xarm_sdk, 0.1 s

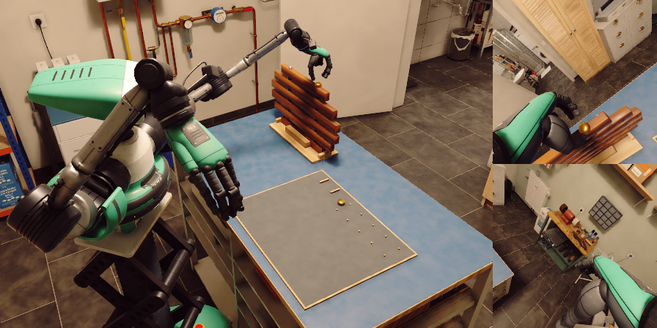R 431 -321 594, 0 0 -100, 88 -48 0, 96, tips 15 -12 123, 21 106 124, 4 106 125, -13 107 122, -28 104 102. L 445 702 348, 1 1 -100, -74 -67 -1, 35, tips 15 -22 125, 24 -71 125, 6 -72 125, -10 -40 65, -21 -39 59. Base. Camera 692 -889 1096, -27 77 -58, 95 30 -5
right.set_servo_cartesian([430.7, -321.3, 593.8, -179.8, -0.1, 61.3])
right.set_gripper_position(850)
right.move_thumb(15.0, -12.0, 123.1)
right.move_index(21.1, 105.6, 124.2)
right.move_middle(4.0, 106.3, 125.3)
right.move_ring(-12.5, 106.7, 121.6)
right.move_little(-28.1, 104.4, 102.2)
left.set_servo_cartesian([445.1, 702.0, 348.3, -179.3, 0.3, -47.9])
left.set_gripper_position(307)
left.move_thumb(15.3, -22.0, 124.6)
left.move_index(23.7, -71.4, 125.4)
left.move_middle(6.0, -72.1, 125.3)
left.move_ring(-9.9, -40.4, 65.5)
left.move_little(-21.0, -39.1, 59.2)
base.move(0.0, 0.0, 0.0)

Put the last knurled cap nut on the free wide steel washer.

right.set_servo_cartesian([430.6, -321.3, 593.9, -179.8, -0.1, 61.3])
left.set_servo_cartesian([444.0, 701.2, 348.6, -179.3, 0.3, -47.9])
left.move_thumb(14.9, -21.6, 124.8)
left.move_index(23.7, -71.2, 125.0)
left.move_middle(6.0, -72.2, 125.3)
left.move_ring(-9.9, -40.4, 66.4)
left.move_little(-20.7, -39.1, 59.2)
base.move(0.1, 0.0, 0.0)
